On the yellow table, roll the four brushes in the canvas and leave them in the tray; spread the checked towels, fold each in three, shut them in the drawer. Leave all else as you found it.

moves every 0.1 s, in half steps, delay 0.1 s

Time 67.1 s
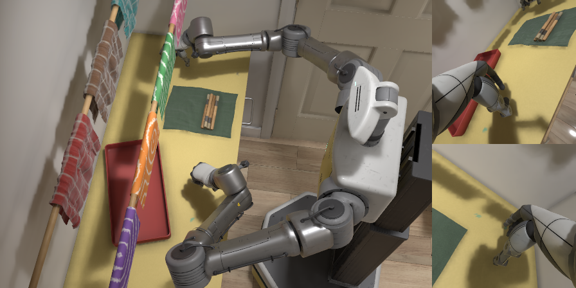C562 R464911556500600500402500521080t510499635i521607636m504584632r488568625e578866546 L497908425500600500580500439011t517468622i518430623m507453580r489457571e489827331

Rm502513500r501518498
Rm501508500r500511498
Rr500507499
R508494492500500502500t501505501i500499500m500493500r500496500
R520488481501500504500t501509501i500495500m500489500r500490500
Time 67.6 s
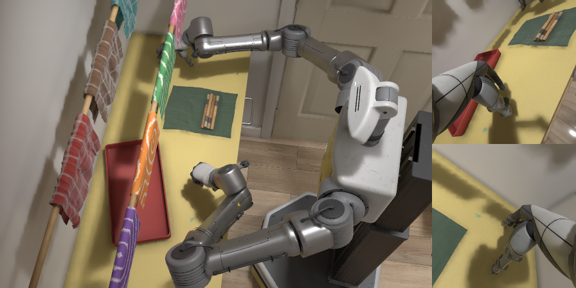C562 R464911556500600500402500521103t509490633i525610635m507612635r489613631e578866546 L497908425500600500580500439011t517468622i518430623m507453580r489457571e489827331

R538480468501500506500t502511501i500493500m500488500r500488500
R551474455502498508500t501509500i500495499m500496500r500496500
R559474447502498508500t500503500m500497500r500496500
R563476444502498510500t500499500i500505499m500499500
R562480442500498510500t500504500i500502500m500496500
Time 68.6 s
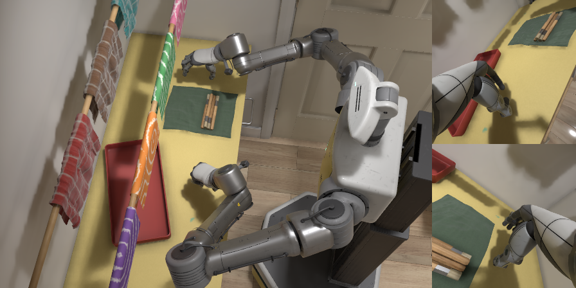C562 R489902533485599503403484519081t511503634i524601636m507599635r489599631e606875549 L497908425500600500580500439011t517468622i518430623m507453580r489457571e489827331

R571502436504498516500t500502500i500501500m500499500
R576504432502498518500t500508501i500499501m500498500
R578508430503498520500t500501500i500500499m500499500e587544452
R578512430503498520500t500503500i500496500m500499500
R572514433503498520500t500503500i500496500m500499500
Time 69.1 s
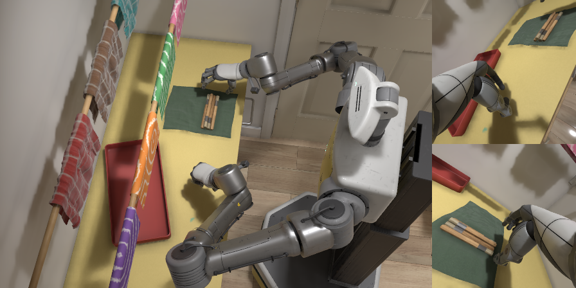C562 R507902517470595505406469517075t511507635i525600636m507597635r489599631e627885541 L497908425500600500580500439011t517468622i518430623m507453580r489457571e489827331

R566516439503498520500t500497499i501500500m500501500
R555518448503498520500i500501500
R542518459504498518500m500502500
R528524471503498514500
R518532479
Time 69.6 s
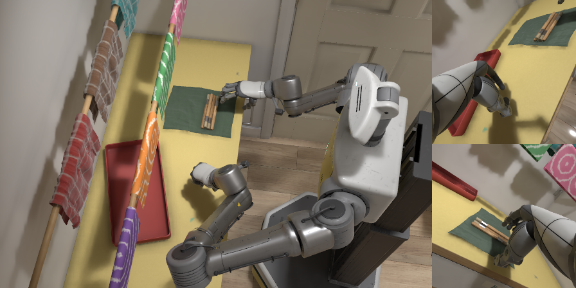C562 R522906504453588508413453514078t511504634i525598636m507598635r489599631e649895522 L497908425500600500580500439011t517468622i518430624m507453580r489457571e489827331

R513540485
R510546489
R506544492
R505536495
R503524497
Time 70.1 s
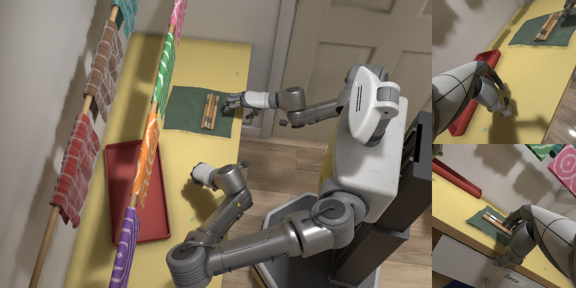C562 R525916500451587508414450513079t511503633i525598636m507599635r489599631e656898511 L497908425500600500580500439011t517468622i518430624m507453580r489457571e489827331

R501510498
hold
hold
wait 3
R500500502
hold
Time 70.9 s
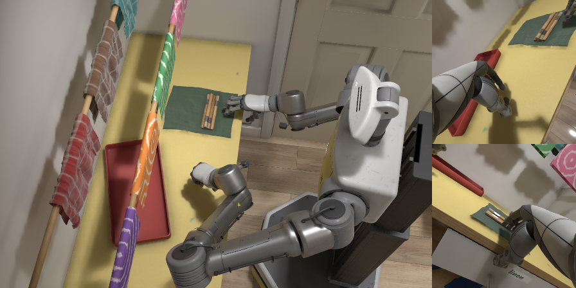C562 R525919500451587508414450513079t511503633i525598636m507599635r489599631e657899508 L497908425500600500580500439011t517468622i518430623m507453580r489457571e489827331

hold
hold
R502504500
R502510500
R502514500e500502498
R500514498e500502498
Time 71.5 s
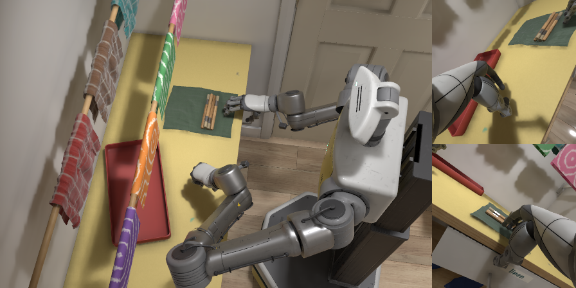C562 R525921500451587508414450513079t511503633i525598636m507599635r489599631e657899508 L497908425500600500580500439011t517468622i518430623m507453580r489457571e489827331

R501512498
R502510500
R502506500
hold
hold
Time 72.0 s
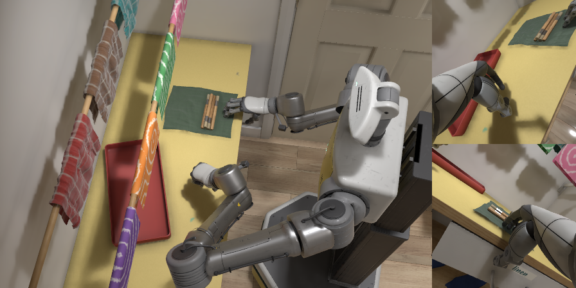C562 R525924500451587508414450513079t511503633i525599636m507599635r489599631e657900507 L497908425500600500580500439011t517468622i518430623m507453580r489457571e489827331

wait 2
R506500499m500499500
R510500498
R518500498
R522500497
R524500496
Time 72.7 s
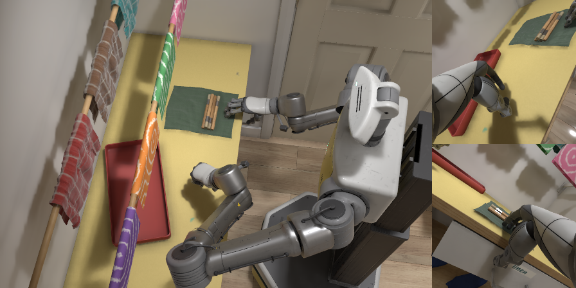C562 R527924500451587508414450513080t511503633i525600636m507600635r489599631e659899506 L497908425500600500580500439011t517468622i518430624m507453580r489457571e489827331

R523500494
R523500494i501498500m500498500
R524500496i501498499
R524500496
R523500494m500497500
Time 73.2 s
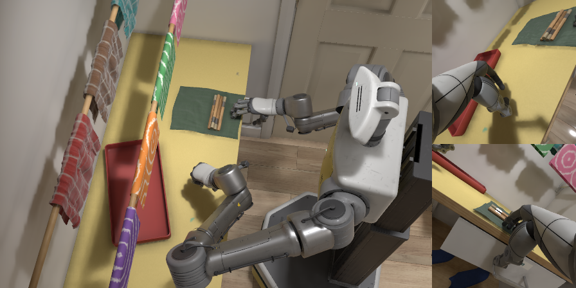C562 R533924499451587508414450513079t511503633i525599635m507600635r489599631e665897503 L497908425500600500580500439011t517468622i518430623m507453580r489457571e489827331

R525500494
R524500496i499499501
R520500497
R514500497m499497500
R508502498
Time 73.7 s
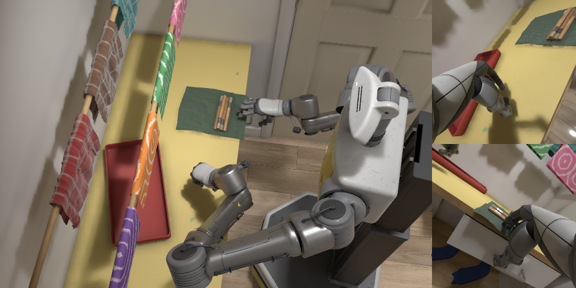C562 R538924498451587508414450513079t511503633i525599635m507600635r489599631e671895500 L497908425500600500580500439011t517468622i518430623m507453580r489457571e489827331

hold
Rm500496500
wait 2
R500498500500500502500t501505501i500496500r500496500
R498494500499500504500t501509501i500493500m500493500r500493500
R494492499499502506500t502511500i500490500m500490500r500490500
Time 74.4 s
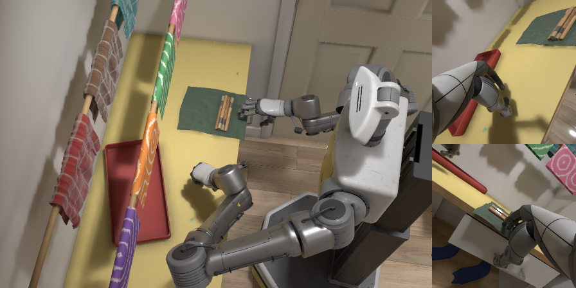C562 R539924498450586508415449513078t511504634i525598635m506599635r489598631e672894499 L497908425500600500580500439011t517468622i518430623m507453580r489457571e489827331

R492490500502502508500t502510500i500489500m500489500r500489500
R490490500502502510500t502509500i500489500m500489500r500489500
R490492500503502514500t502509500i500489500m500489500r500489500
R488494501502502516500t501509500i500489500m500489500r500489500
R485496499502502518500t501508500i500495500m500495500r500495500
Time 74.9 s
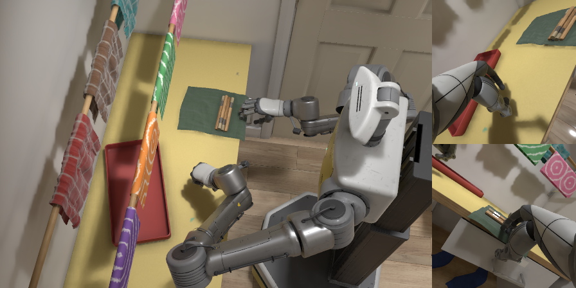C562 R536922498443582510419443514046t513520634i525582635m506582635r489582631e672897491 L497908425500600500580500439011t517468622i518430624m507453580r489457571e489827331

R484498502504504518500t500502500i500495500m500495500r500496500
R484498502504504518500t500503500i500498500
R486498501503502514500i500498500m500498500
R490500500502502510500t500506499i500496499m500498499
Rt500501500i500499500m500499500
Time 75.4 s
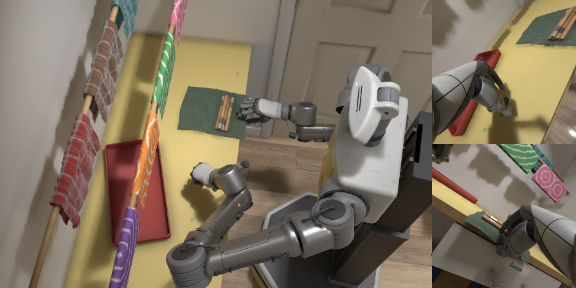C562 R532921499433573513429431514031t515527634i525574635m506574635r489574631e668902474 L497908425500600500580500439011t517468622i518430623m507453580r489457571e489827331

R500500500i500501500
R500498500500500502500
Ri500501500
hold
hold
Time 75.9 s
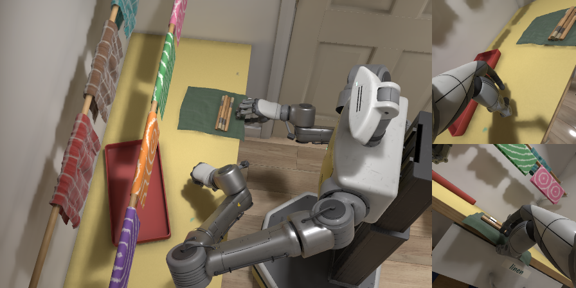C562 R531921499431571514431429514029t515528634i525574635m506573635r489574631e667903470 L497908425500600500580500439011t517468622i518430624m507453580r489457571e489827331

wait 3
R504500499501500504500t499496500i500503500m500504500r500504500
R506502499499500506500t499493500i500507500m500507500r500507500
R508506498500500510500t498491500i500509500m500510500r500509500
R510508498503500514500i500507500
R512508497504500516500
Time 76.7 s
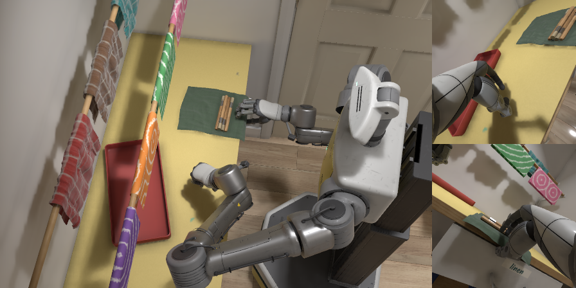C562 R531922499428568514434426514042t514522634i525580635m506580635r489581631e666904465 L497908425500600500580500439011t517468622i518430623m507453580r489457571e489827331

R512510497504500516500
R510510498503500514500
R510510500501500514500
R508510500501500514500
R508510498503500514500
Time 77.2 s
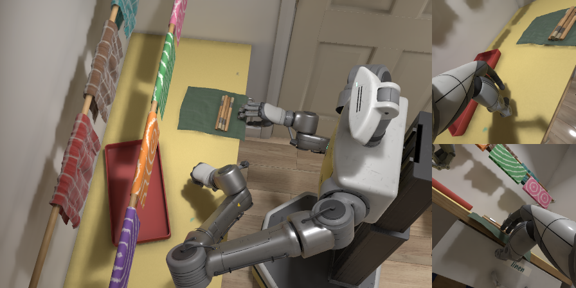C562 R533924498420557516444418511049t513518634i525584635m506584635r489584631e662904450 L497908425500600500580500439011t517468622i518430623m507453580r489457571e489827331

R506508499502500510500e490502486
R506506499502500508500e497502497
Re500502502
R502502500
hold
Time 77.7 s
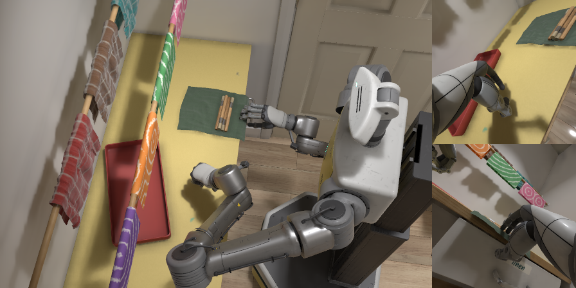C562 R535926498415550517451413509049t513518634i525584635m506584635r489584631e660904446 L497908425500600500580500439011t517468622i518430623m507453580r489457571e489827331

hold
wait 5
R500498502t501505500i500497500m500496500r500497500
R500494500t501508500i500493500m500493500r500493500e505500511
R498492500t502511500i500490500m500490500r500490500e508500515
R498494500t502511500i500489500m500488500r500489500e505500513
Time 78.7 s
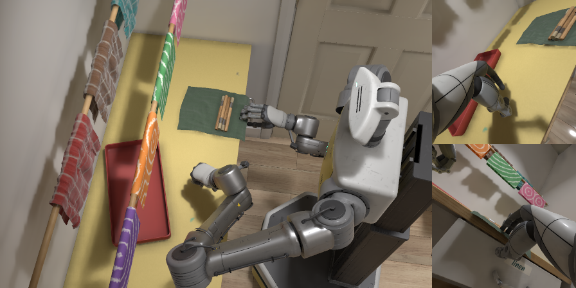C562 R534925498415550517451413509040t514524634i525580635m506580636r489579631e660904446 L497908425500600500580500439011t517468622i518430623m507453580r489457571e489827331

R499494502t502510500i500488500m500487500r500489500e502500510
R500496502t500502499i500497499m500497499r500496500e504500509
R500498500t501510497i499491498m500494498r500496500e505500511
R498498500t502520493i498485496m500490496r500496500e505502511
R498494500t503526491i498482495m500488497
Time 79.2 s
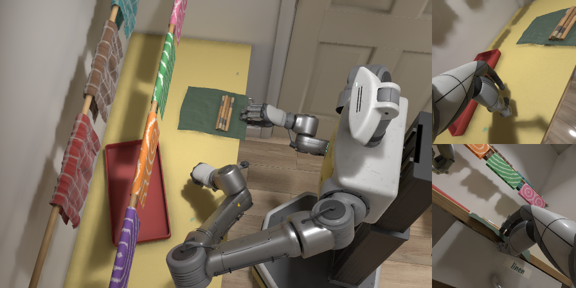C562 R533923498415550517451413509018t517537633i525572635m506573636r489569632e662904449 L497908425500600500580500439011t517468622i518430624m507453580r489457571e489827331

R499494502t498491503i500502500m500498500r500499500
R500498502t497485506m500498501
R500496502t497490504i500499500r500498500
Rt500503499m500498499
Rt500507498i500493499m500498499r500497500
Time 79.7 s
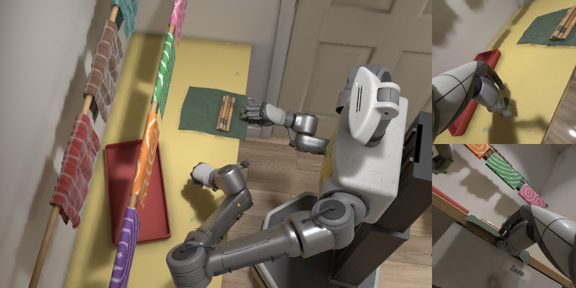C562 R533922498415550517451413509012t517539633i524568635m506566635r489565632e662904451 L497908425500600500580500439011t517468622i518430623m507453580r489457571e489827331

Rt500506498i500495499m500498499r500498500
Rt500505498
Rt500505498i499496499m500498499
Rt499504499i499496499
Rt499502500
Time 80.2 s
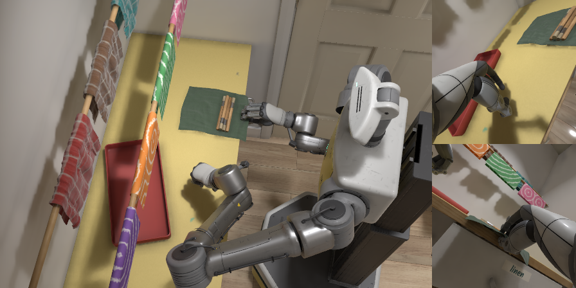C562 R533922498415550517451413509001t518547630i524564634m506564634r489562632e662904451 L497908425500600500580500439011t517468622i518430623m507453580r489457571e489827331

Rt499499501i500497500m500499500r500499500
Rt498497501i500498500
Rt498495502i500499500m500500501
Rr500499500
Rt499496501i500501500
Rt499497501r500499500
Rt500502500i500497500m500498500
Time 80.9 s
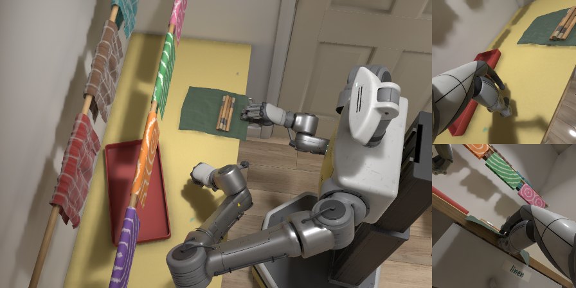C562 R533922498415550517451413509005t517543633i524564635m506564635r489561632e662904451 L497908425500600500580500439011t517468622i518430623m507453580r489457571e489827331

R502498500t500507498i500495499m500497499
R504498499t500508498i500494499
R504496499t500505498m500497499r500498500
R506494499t499501500i499497499
R508494500t499499500m500499500
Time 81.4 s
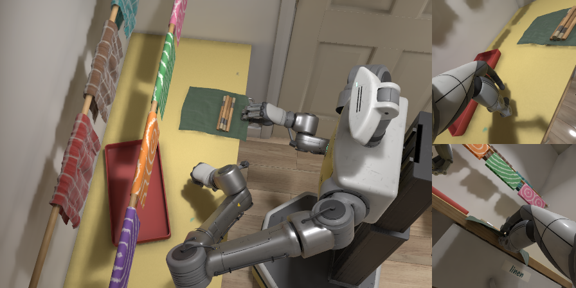C562 R533921498415550517451413509000t518548632i525562635m506563634r489560632e663904450 L497908425500600500580500439011t517468622i518430623m507453580r489457571e489827331

R508494500t499500500m500499500
R506492499t499502499i500497499
R506492499t500504499i500497499m500499500
R506494499t500505499i500496499
Rt500506498m500498499
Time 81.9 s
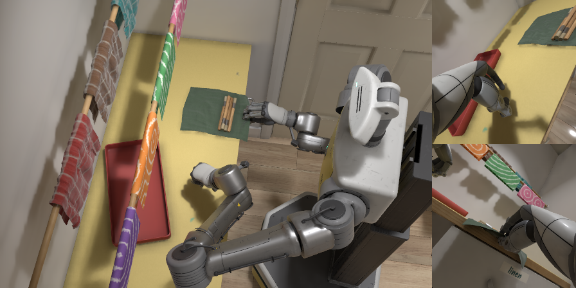C562 R534920498415550517451413509000t518547632i524561634m506561634r489559632e664903450 L497908425500600500580500439011t517468622i518430623m507453580r489457571e489827331

Rt500507497i499494498r500499500
Rt500508497i499493498m500497499
Rt500509496
Rt500510496i499492497
Rt501512495m500498499r500499500
Rt501513495i498491496m500497499
Rt501513494i498490496
Rt501514494
Rt501515494i498488496m500497499
Rt501516493
Rt501518492i498487495m499496498
Rt502519491i498486494m499495498r500499500
R500496500500500498500t502520490i498485494
